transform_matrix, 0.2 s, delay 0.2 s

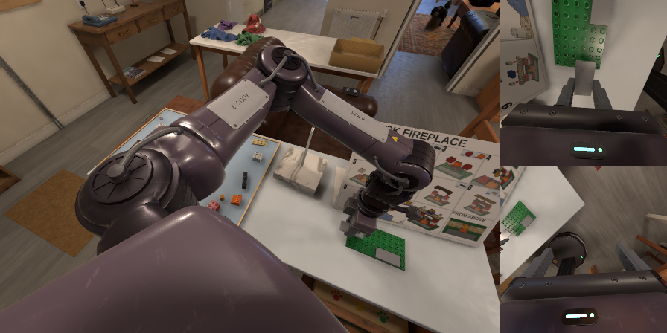R 472 -304 352, 3 -1 -100, -9 -100 1, 110. L 476 89 62, 0 1 -100, -87 -49 0, 31. Base. Head 54 50. Camera 101 61 633, 37 51 -77, 81 -59 0
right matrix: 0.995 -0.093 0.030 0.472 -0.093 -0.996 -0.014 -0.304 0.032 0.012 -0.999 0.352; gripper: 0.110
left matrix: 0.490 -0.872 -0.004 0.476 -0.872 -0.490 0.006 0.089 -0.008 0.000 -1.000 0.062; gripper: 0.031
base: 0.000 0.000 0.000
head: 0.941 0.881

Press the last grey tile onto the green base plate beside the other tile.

right matrix: 0.995 -0.093 0.030 0.472 -0.093 -0.996 -0.013 -0.305 0.032 0.010 -0.999 0.352
left matrix: 0.483 -0.876 0.001 0.486 -0.876 -0.483 0.002 0.033 -0.001 -0.002 -1.000 0.048; gripper: 0.000
head: 0.940 0.880
